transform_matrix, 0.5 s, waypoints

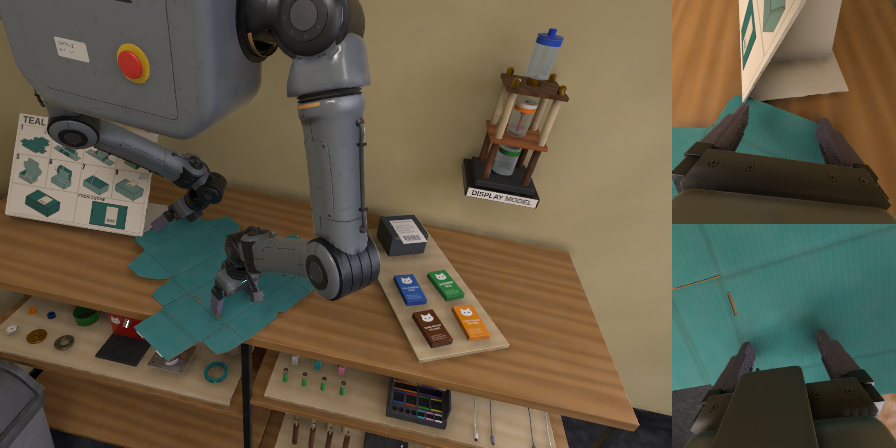R 160 -27 20, 11 23 -97, 92 -40 1, 90. L 341 294 49, -6 71 -70, 99 -7 -15, 94. Base. Camera -538 -465 836, 79 22 -57, 34 -94 10
right matrix: 0.381 0.918 0.110 0.160 0.889 -0.396 0.230 -0.027 0.255 0.011 -0.967 0.020; gripper: 0.090
left matrix: 0.159 0.986 -0.056 0.341 0.697 -0.072 0.713 0.294 0.699 -0.153 -0.699 0.049; gripper: 0.094
base: 0.000 0.000 0.000

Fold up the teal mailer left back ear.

right matrix: 0.381 0.918 0.107 0.160 0.888 -0.396 0.232 -0.026 0.256 0.006 -0.967 0.019
left matrix: 0.161 0.985 -0.058 0.341 0.698 -0.071 0.713 0.294 0.698 -0.155 -0.699 0.049
